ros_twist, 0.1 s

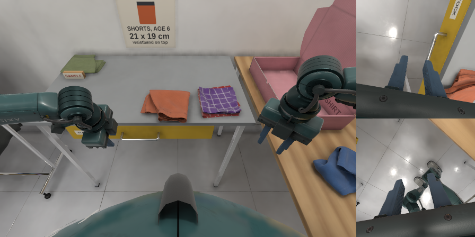R 362 -247 931, 0 0 -100, -65 -76 0, 40. L 426 214 866, 26 0 -96, 96 0 26, 27. Base. Head 0 48. Camera 108 0 1316, 67 0 -74, 0 -100 0

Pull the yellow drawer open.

right_twist: {linear: {x: 0.000, y: 0.000, z: 0.000}, angular: {x: 0.00, y: 0.00, z: 0.00}}
right_gripper: {position: 0.040}
left_twist: {linear: {x: 0.082, y: -0.005, z: -0.106}, angular: {x: 0.00, y: -0.31, z: -0.01}}
left_gripper: {position: 0.027}
cmd_vel: {linear: {x: 0.000, y: 0.000}, angular: {z: 0.00}}
head: {pan: 0.00, tilt: 0.00}
